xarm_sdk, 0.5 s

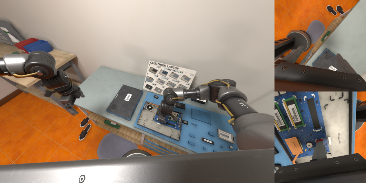R 401 -203 868, 1 0 -100, -91 42 0, 0. L 438 339 1091, 0 0 -100, 100 0 0, 110. Base. Camera 123 -7 1582, 63 -3 -78, -5 -100 0
right.set_servo_cartesian([401.0, -203.3, 868.4, -179.7, 0.3, -115.1])
right.set_gripper_position(0)
left.set_servo_cartesian([438.4, 339.2, 1090.5, 179.8, -0.1, 90.0])
left.set_gripper_position(850)
base.move(0.0, 0.0, 0.0)

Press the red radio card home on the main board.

right.set_servo_cartesian([399.5, -205.4, 875.3, -179.9, 0.2, -115.1])
left.set_servo_cartesian([440.0, 338.8, 1089.9, 179.9, -0.1, 90.0])
base.move(-0.1, -0.1, 0.0)
